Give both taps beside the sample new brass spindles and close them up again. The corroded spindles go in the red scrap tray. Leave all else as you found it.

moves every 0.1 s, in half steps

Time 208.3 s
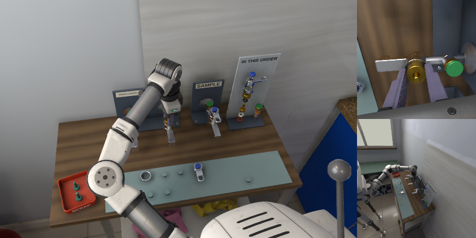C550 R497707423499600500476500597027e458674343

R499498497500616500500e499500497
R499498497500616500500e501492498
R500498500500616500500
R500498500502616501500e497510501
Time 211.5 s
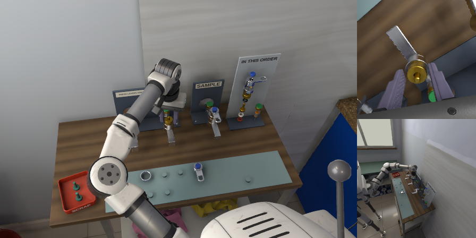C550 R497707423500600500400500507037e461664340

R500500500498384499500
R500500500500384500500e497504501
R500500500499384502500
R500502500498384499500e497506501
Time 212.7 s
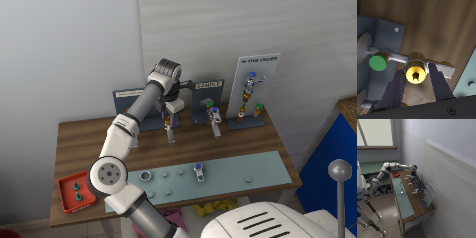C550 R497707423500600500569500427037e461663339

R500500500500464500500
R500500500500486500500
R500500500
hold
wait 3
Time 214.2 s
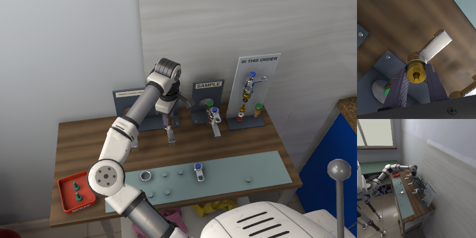C550 R497707423500600499455499411028e459672343

R501498498504618501500
R501498498504616499500e497502497
R501498498503616499500
R501498498503616499500
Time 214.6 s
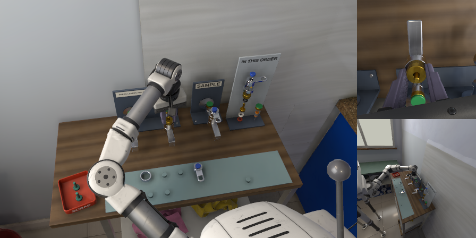C550 R497707423499600499404499473028e459674344

R501498498503616499500e497500497
R501498498503616499500e498490493
R501498498503616499500
R501498498501616498500e497510501
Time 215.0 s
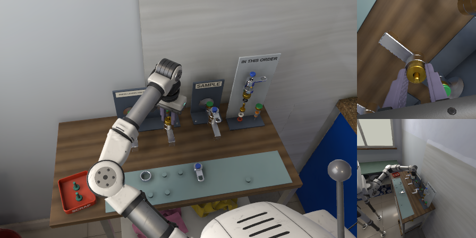C550 R497707423499600500415499552028e458674343

R501498498501616498500e499496497
R501498498501616498500
R501498498500616500500e498504499
R501498498502616501500e499494496
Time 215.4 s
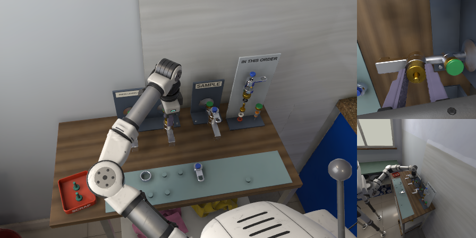C550 R497707423500600500481500598028e458675344

R501498498502616501500
R501498498502616501500
R501498498502618501500e499496496
R500500500500610500500
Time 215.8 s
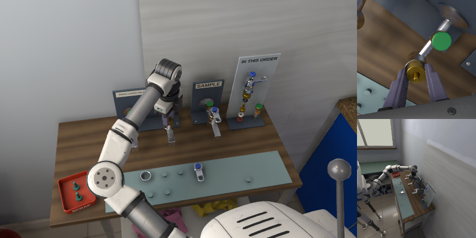C550 R497707423500600500558500582027e458674343

R500500500500574500500
R501500498500536500500e500500500
hold
hold
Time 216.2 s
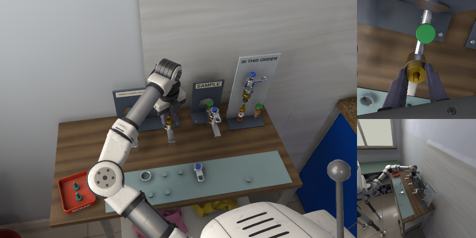C550 R497707423500600500580500559028e458674343

R500500500500530500500
R500500500500552500500
R500500500500544500500
hold
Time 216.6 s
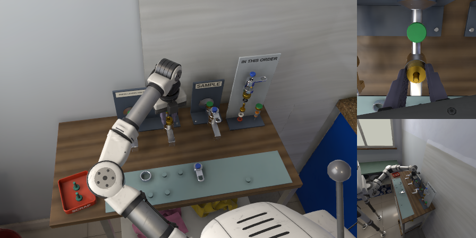C550 R497707423500600500592500540027e458675344

hold
hold
R500500500501506498510
hold
hold
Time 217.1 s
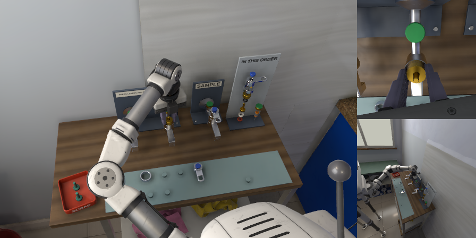C550 R497707423500600500592500539028e458675344

hold
hold
hold
R500494500
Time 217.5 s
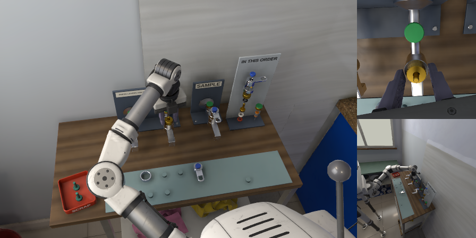C550 R497707423500600500593500537037e458676344

R500484500
R500472500
R500464500
R493466485499502502511
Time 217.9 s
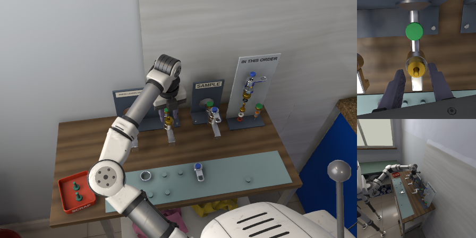C550 R497702423501600500593500537037e459673344

R484478461499504502500
R471498432500508500500e461488431
R462516410500508500500e449488404
R457530398500508500500e446502394
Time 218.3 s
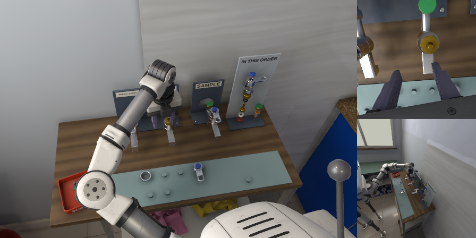C550 R491701410500600500595500533048e452670332

R458538396500508500500
R459544401500508500500e454530395
R460550403498510499500e468512387
R465556413498510499500e478508395
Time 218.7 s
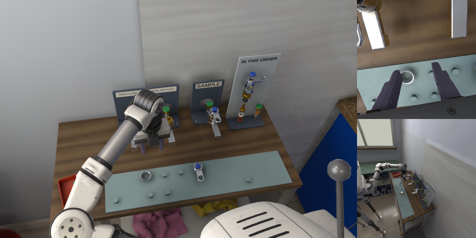C550 R482710389500600501596500526048e443674309

R470558428498508499500
R479552450500508500500
R490540473500508500500
R497524490500506500500
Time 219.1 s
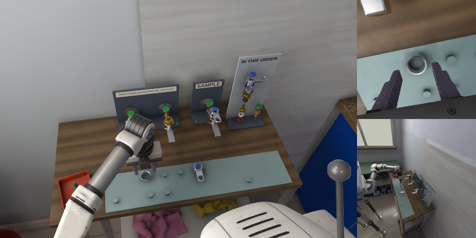C550 R478721378500600501598500521048e440680296

R499510497498504499500
hold
R500500500500500500500
hold
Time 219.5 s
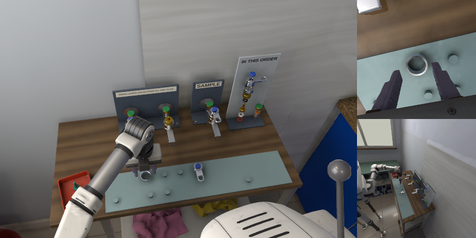C550 R478722378500600500598500519048e440681296

R499508502
R499524502
R502532501
R503526499
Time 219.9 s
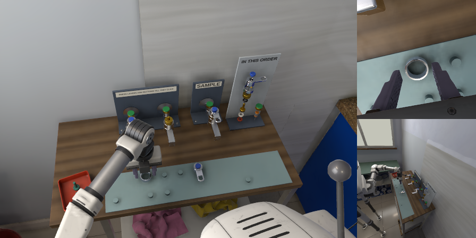C550 R478726378500600500598500519048e440683296

R500516500500500500460
R498510499500500500460
R500506500500500500460
hold
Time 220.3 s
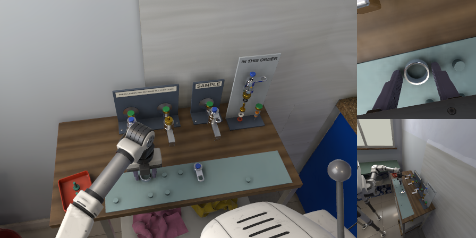C550 R478729378500600500598500519040e439684295

R500500500500500500460
R500500500
hold
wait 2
R500486500
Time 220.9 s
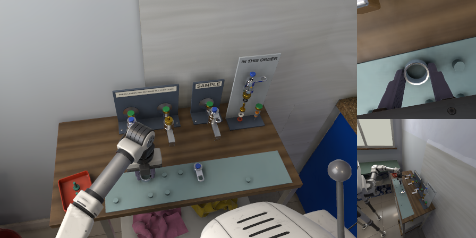C550 R478729378500600500598500519037e439684295

R501468503
R507442517
R513422536
R524418559
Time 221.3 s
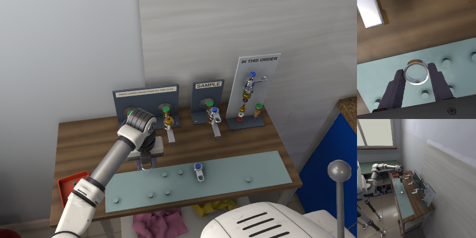C550 R480715383500600500598500519037e441678300

R532424577
R538436590
R540444597500500500500
R541452599
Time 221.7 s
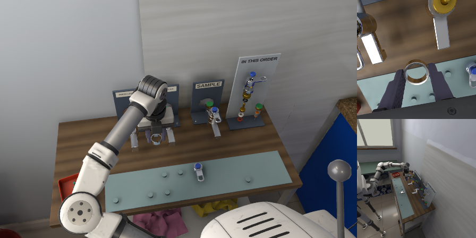C550 R488702402500600499598500519037e448669320

R541458599
R539470594
R533484582
R522498559
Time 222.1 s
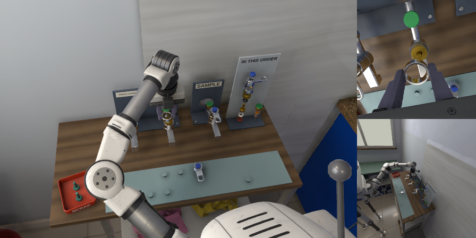C550 R496696420500600500598500519037e459665339

R511508534
R504510514
hold
hold
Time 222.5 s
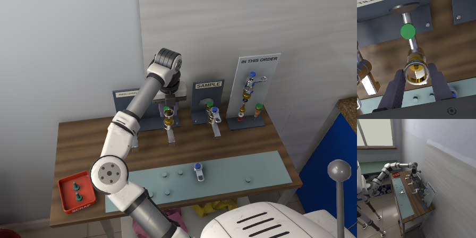C550 R497698423500600500598500519037e461666342

hold
R500520500
R500540500e491512497
R500542500
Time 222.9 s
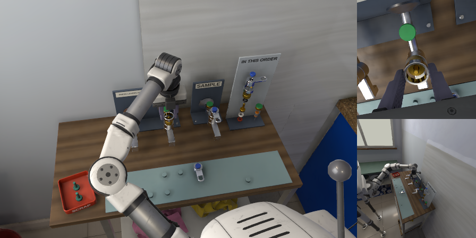C550 R497703423500600500598500519037e460667342

R501530498
R501520498
R500514500
R500508500
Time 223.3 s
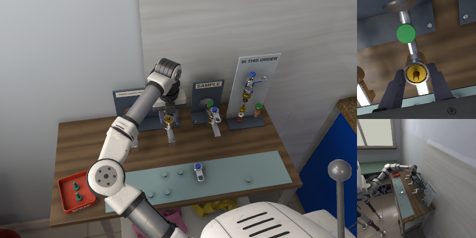C550 R497707423500600500598500519037e459669342

hold
hold
hold
R500504500500500500510
R500504500500500500509
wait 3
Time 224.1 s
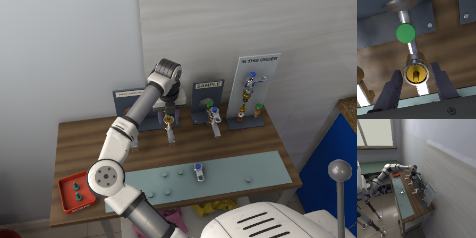C550 R497707422500600500598500519046e459670342

hold
R500492500
R500482500
R500470500
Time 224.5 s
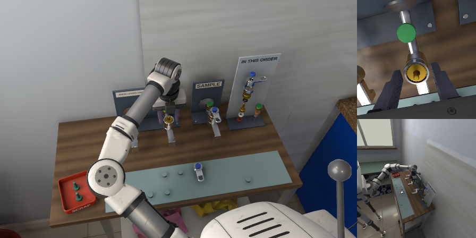C550 R497706422500600500598500519046e459669342

R502460501
R508462490
R521478469
R538498446
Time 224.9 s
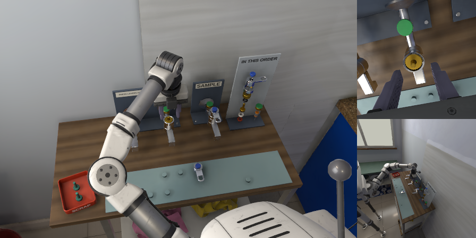C550 R499699420500600500598500519046e460666340

R553514428
R560526419500500500496
R562536416498500499500e481498464
R561542418
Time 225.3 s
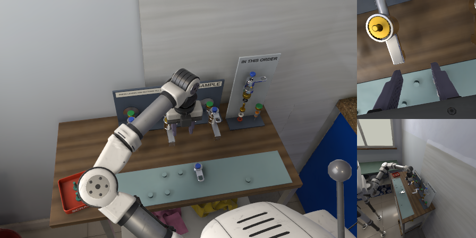C550 R511704404499600501598500519046e456665333

R558548419
R552552429
R541554443
R528548461
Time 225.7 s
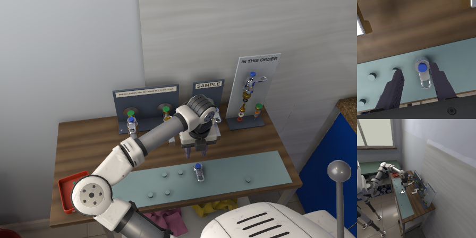C550 R521714389499600500598501519042e453667329

R516536480
R505520491
R501508498
R500502500
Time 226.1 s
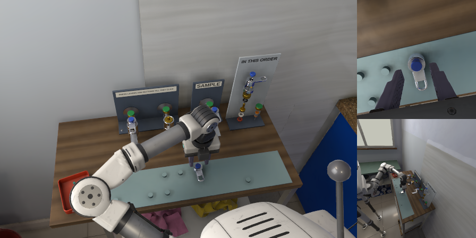C550 R523719387500600500598500519042e452669329

hold
hold
R500514500
R500530500
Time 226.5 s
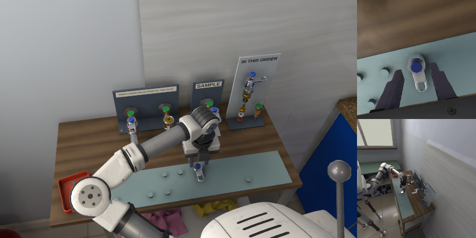C550 R523720387500600500598500519042e452669329

R500534500
R500530500
R502522501
R500514500500500500460
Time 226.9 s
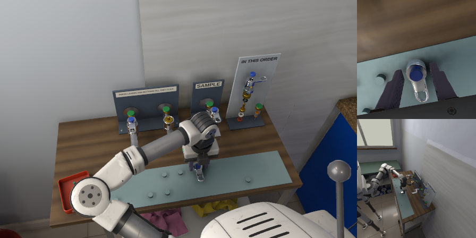C550 R523727387500600500598500519042e451672330

R499508502500500500460
R500506500500500500460
hold
R500500500500500500460
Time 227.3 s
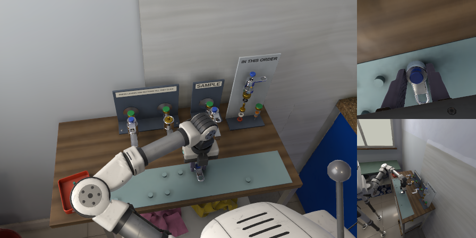C550 R523728387500600500598500519030e451672330

hold
hold
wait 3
R500486500e500488494
R497468501
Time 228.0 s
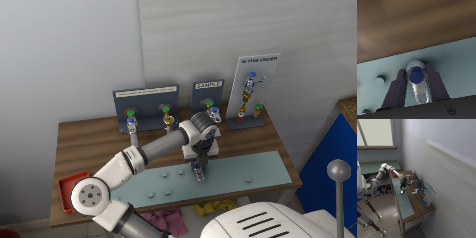C550 R523726387500600500598500519030e451672330

R489444513
R479428529
R466422549
R454426564
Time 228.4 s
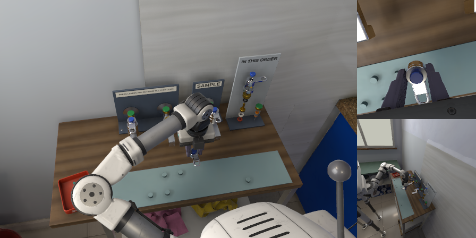C550 R518711394500600500598500519030e453667330

R447436572
R443444577
R440452581
R440458581e525488532
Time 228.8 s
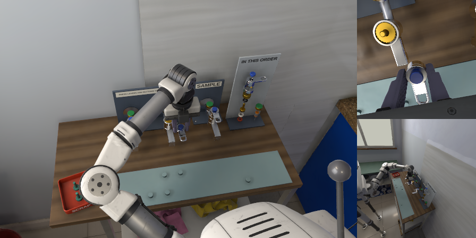C550 R507701408501600499598500519030e457665335

R446470574e525490532
R454480564
R467494546
R480504527
